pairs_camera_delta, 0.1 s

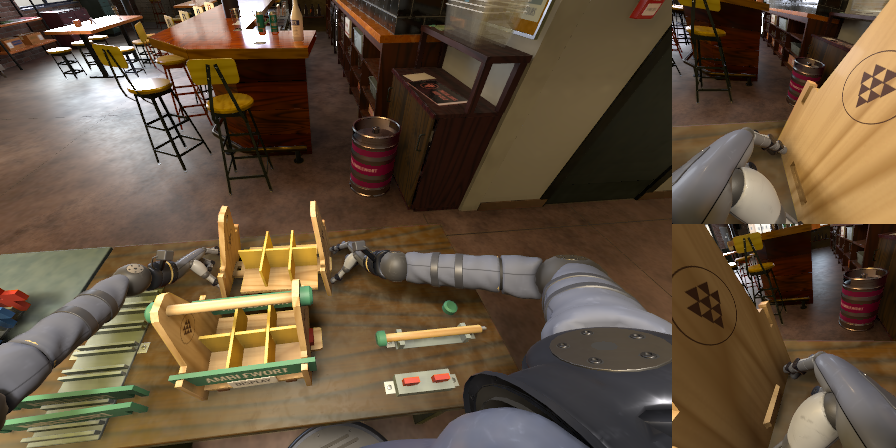R -5 123 763, -70 52 49, 0 -68 73, 96, tips 15 -9 123, 24 105 124, 7 106 126, -10 41 66, -21 39 59. L -333 136 749, 71 45 55, 12 69 -72, 96, tips 15 12 123, 23 -97 127, 6 -106 125, -10 -41 66, -22 -39 59. Base. Camera 658, 0 -70 -72

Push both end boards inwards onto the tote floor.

R: position x=-8 y=+2 z=+1 rotation rx=-0.1 ry=-0.2 rz=+0.0 thumb thumb_x=+1 thumb_y=+1 thumb_z=+0 index index_x=+1 index_y=-1 index_z=+0 middle middle_x=+0 middle_y=+0 middle_z=+0 little little_x=+0 little_y=+0 little_z=+0 | L: position x=+8 y=+2 z=+2 rotation rx=-0.2 ry=+0.3 rz=+0.3 grip=-1 thumb thumb_x=+0 thumb_y=-1 thumb_z=+0 index index_x=+0 index_y=+3 index_z=+1 middle middle_x=+0 middle_y=+0 middle_z=+0 ring ring_x=+0 ring_y=+0 ring_z=-1 little little_x=+0 little_y=+0 little_z=+0 | base forward=+0 left=+0 turn_left=+0.0
